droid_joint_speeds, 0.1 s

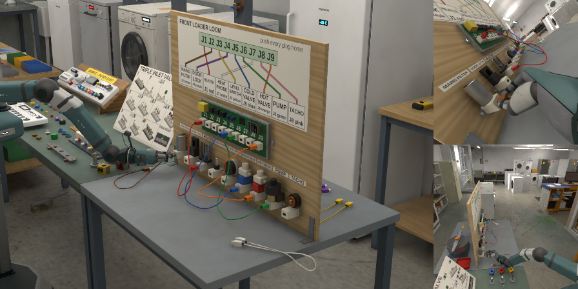R joints -45 77 65 -47 85, 612 605 78, 13 98 -11, 99 -13 1, 1, tips 14 37 123, 15 63 125, 7 45 63. Torso joints 668. Base. Camera 2703 -774 995, -75 58 -33, 61 79 -1

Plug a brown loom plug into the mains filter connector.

[0.04, -0.10, 0.22, -0.13, 0.00, 1.00, -0.010, -0.060, 0.050, -0.020, 0.060, 0.060, 0.000, 0.000, -0.012, 0.000, 0.000, 0.000, 0.00]
